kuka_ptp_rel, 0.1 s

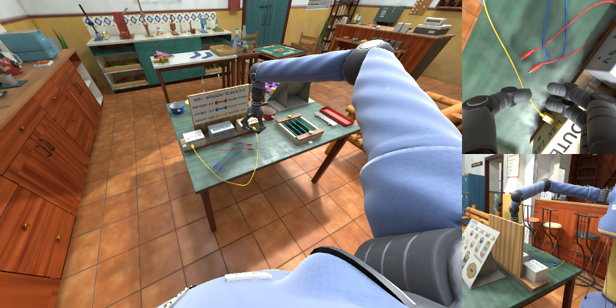R joints 100 37 -117 75 -73 19 88, 889 -355 85, -9 7 -99, 77 64 -2, 24, tips 0 -24 159, 15 23 160, -15 22 160. Torso joints 654. Base. Camera 136 -26 710, 67 -17 -72, -24 -97 0

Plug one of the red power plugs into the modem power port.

PTP_REL {A1 0.48, A2 -0.57, A3 -1.02, A4 0.26, A5 0.15, A6 0.67, A7 6.68}
GRIP(23.3)
